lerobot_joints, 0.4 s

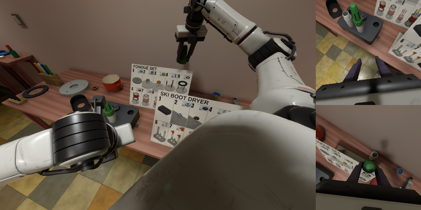R joints 98 75 -73 82 -105 101 39, 489 -569 304, 27 -19 -94, -59 -81 0, 45. L joints 83 6 -83 120 -119 99 89, 359 -63 172, 39 -15 -91, -35 -94 0, 54. Torso joints 355. Base. Head -42 45. Camera 130 -55 547, 52 -47 -71, -67 -74 0
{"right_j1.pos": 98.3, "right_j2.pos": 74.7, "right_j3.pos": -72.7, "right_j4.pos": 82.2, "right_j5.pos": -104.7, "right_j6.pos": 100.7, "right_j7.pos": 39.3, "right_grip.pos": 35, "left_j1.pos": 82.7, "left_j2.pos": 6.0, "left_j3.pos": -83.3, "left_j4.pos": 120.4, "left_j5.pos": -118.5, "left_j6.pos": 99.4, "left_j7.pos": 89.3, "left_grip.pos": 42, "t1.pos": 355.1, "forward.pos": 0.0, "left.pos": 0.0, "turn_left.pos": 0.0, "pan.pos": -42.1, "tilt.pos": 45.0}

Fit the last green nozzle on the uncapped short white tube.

{"right_j1.pos": 97.2, "right_j2.pos": 65.3, "right_j3.pos": -72.3, "right_j4.pos": 83.6, "right_j5.pos": -102.4, "right_j6.pos": 99.8, "right_j7.pos": 39.3, "right_grip.pos": 24, "left_j1.pos": 82.6, "left_j2.pos": 6.1, "left_j3.pos": -83.4, "left_j4.pos": 120.5, "left_j5.pos": -118.7, "left_j6.pos": 99.3, "left_j7.pos": 89.3, "left_grip.pos": 42, "t1.pos": 356.0, "forward.pos": 0.0, "left.pos": 0.0, "turn_left.pos": 0.0, "pan.pos": -42.0, "tilt.pos": 45.0}
